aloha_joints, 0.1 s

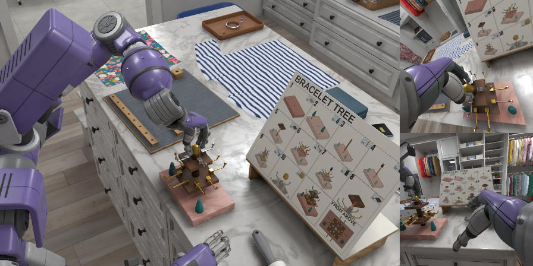R joints 19 64 9 120 -77 35 -172, 474 -220 1041, 20 74 -64, 91 11 41, 96, tips 15 -12 123, 21 106 124, 4 106 125, -13 107 122. L joints 149 21 -112 105 86 -94 122, 509 74 1090, 0 0 -100, -72 -69 0, 30, tips 15 -25 124, 24 -69 125, 7 -70 125, -10 -40 66. Torso joints 428. Base. Camera 388 -826 1904, 11 76 -64, 99 -15 0
[2.607, 0.359, -1.950, 1.834, 1.508, -1.640, 2.121, 0.31, 0.015, -0.025, 0.124, 0.024, -0.069, 0.125, 0.007, -0.070, 0.125, -0.010, -0.040, 0.066, 0.330, 1.120, 0.163, 2.098, -1.352, 0.607, -3.005, 1.00, 0.015, -0.012, 0.123, 0.021, 0.106, 0.124, 0.004, 0.106, 0.125, -0.013, 0.107, 0.122, 0.428, 0.000, 0.000, 0.000]

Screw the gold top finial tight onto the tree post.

[2.607, 0.360, -1.950, 1.835, 1.508, -1.640, 2.120, 0.23, 0.015, -0.029, 0.124, 0.024, -0.064, 0.125, 0.006, -0.066, 0.125, -0.010, -0.040, 0.066, 0.330, 1.120, 0.163, 2.098, -1.352, 0.607, -3.005, 1.00, 0.015, -0.012, 0.123, 0.021, 0.106, 0.124, 0.004, 0.106, 0.125, -0.013, 0.107, 0.122, 0.428, 0.000, 0.000, 0.000]
